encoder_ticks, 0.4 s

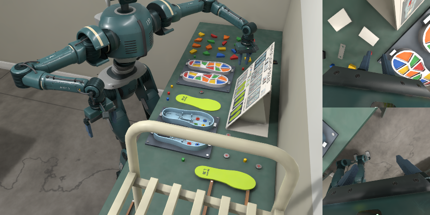R joints 76 93 -78 128 90 -89 36, 307 -383 973, -1 0 -100, -2 -100 0, 110. L joints 77 86 -89 88 90 -78 -34, 382 543 907, -1 -1 -100, -60 -80 1, 30. Torso joints 412. Base. Camera 1149 -818 1850, -56 51 -65, 69 72 -2
2918,3109,1157,3508,3071,1040,2460,110,2928,3027,1031,3055,3070,1155,1658,30,412,0,0,2048

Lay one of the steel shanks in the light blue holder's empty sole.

2952,3108,1123,3508,3070,1038,2460,110,2973,2907,977,2698,3126,1155,1307,30,412,0,0,2048
